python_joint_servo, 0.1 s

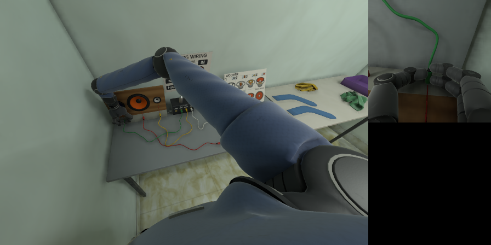R joints 91 -1 -117 62 -65 7 73, 921 116 42, 11 -2 -99, 13 99 0, 3, tips 0 -15 159, 15 9 160, -15 11 161. Torso joints 757. Base. Head -25 48. Camera 130 -35 771, 61 -28 -74, -42 -91 0
arm.servo_j([1.589, -0.013, -2.035, 1.076, -1.131, 0.114, 1.270])
arm.gripper.move(0.003)
arm.move_thumb(0.000, -0.015, 0.159)
arm.move_index(0.015, 0.009, 0.160)
arm.move_middle(-0.015, 0.011, 0.161)
torso.move(0.757)
base.move(0.000, 0.000, 0.000)
head.move(-0.431, 0.831)

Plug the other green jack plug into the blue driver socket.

arm.servo_j([1.590, -0.012, -2.034, 1.078, -1.132, 0.113, 1.270])
arm.gripper.move(0.008)
arm.move_thumb(0.000, -0.021, 0.158)
arm.move_index(0.015, 0.020, 0.159)
arm.move_middle(-0.015, 0.019, 0.159)
head.move(-0.429, 0.831)
